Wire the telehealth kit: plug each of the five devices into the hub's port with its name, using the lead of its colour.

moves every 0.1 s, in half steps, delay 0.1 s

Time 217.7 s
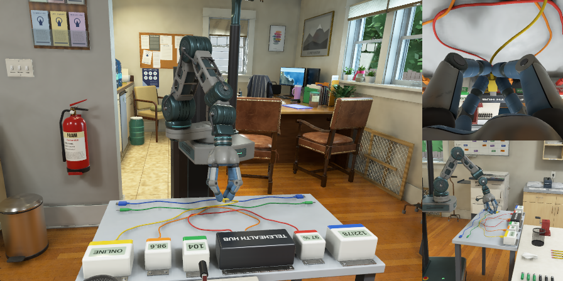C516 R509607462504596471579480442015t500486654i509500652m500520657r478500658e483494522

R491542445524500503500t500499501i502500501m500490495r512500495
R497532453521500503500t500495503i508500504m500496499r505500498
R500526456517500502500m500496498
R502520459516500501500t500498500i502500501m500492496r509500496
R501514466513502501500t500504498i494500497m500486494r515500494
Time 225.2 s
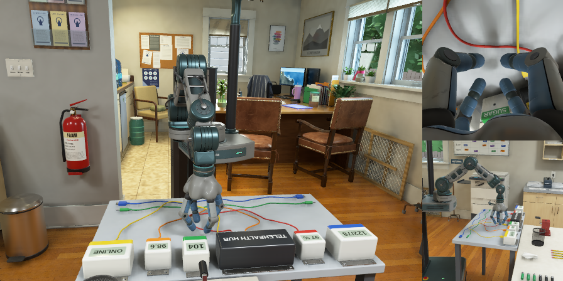C516 R494617446500600500551500414041t500470657i530500657m500530658r470500658e481507500

R527504527500492500500
R537504539500490500500t500505500i495500500m500495500r505500500
R542504546500488500500i498500500r502500500e517488526
R541506544499488499500t500503499i495500498m500494498r506500498e515492525
R537506539500490497500t500502500i497500500m500497500r503500500
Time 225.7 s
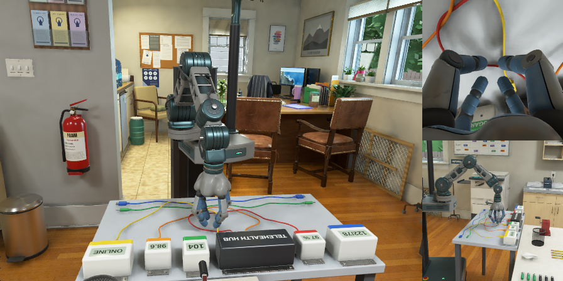C516 R502618455500600500558500419029t500476657i524500657m500524658r476500658e484504504

R525512529501494499500t500502499i496500498m500496498r504500498
R516518518t500499501i502500501m500501501r499500501
R509522508t500502499i497500499m500496499r504500499
R503524503t500503501i498500501m500498501r502500501
R500518500t500504501i497500501m500496501r504500501
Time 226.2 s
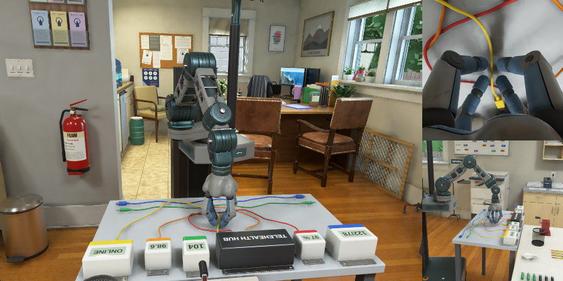C516 R507623461500600500561500421023t500478657i521500656m500520657r480500657e487504506

R499508499t500504501i497500501m500497501r503500501
Rt500505500i496500500m500495500r504500500
R500504497t500506500i495500500m500495500r505500500
Rt500505500i495500500m500495500r505500500
Rt500505500i495500500m500495500r505500500
